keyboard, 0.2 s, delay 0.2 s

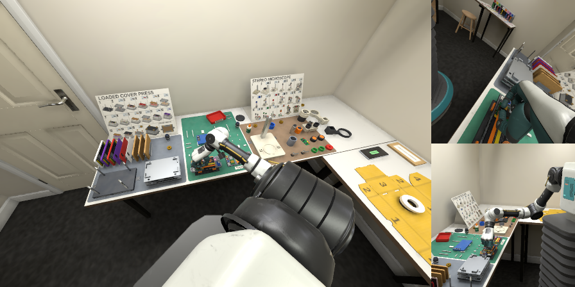R -79 673 412, -2 100 -8, -97 -4 -26, 0, tips 18 35 106, 19 54 108, 7 45 63, -10 43 56, -22 42 51. Base. Head -47 49. Camera 1504, 0 76 65, 100 -1 0

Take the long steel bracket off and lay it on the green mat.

> d4 w23 e13 index 0 1 0 middle 0 0 1 ring 0 -1 0 little 0 -1 1
